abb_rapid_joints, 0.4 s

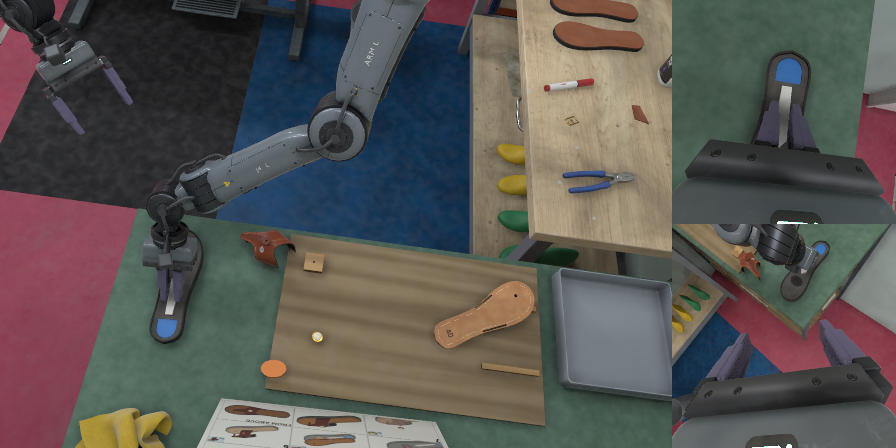R joints 61 37 -83 89 -54 8 -136, 472 -54 257, -7 62 -78, 100 4 -6, 94. L joints 26 15 -57 54 11 -61 -92, 553 235 31, 40 40 -82, 71 -70 0, 16. Torso joints 661. Base. Camera 607 686 1119, -35 -30 -89, -76 64 8
T_ROB_R: MoveAbsJ [61.3,37.3,-82.6,89.3,-54.1,7.8,-135.9], vmax, fine, tool0;
T_ROB_R: g_MoveTo 94.0;
T_ROB_L: MoveAbsJ [25.8,14.6,-57.2,54.0,10.7,-61.2,-91.9], vmax, fine, tool0;
T_ROB_L: g_MoveTo 16.5;
Set_torso [660.9];
Set_base [0.0,0.0,0.0];

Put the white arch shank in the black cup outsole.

T_ROB_L: MoveAbsJ [25.7,14.9,-56.9,55.0,10.7,-62.1,-91.8], vmax, fine, tool0;
T_ROB_L: g_MoveTo 0.0;
Set_base [-0.1,0.1,0.0];
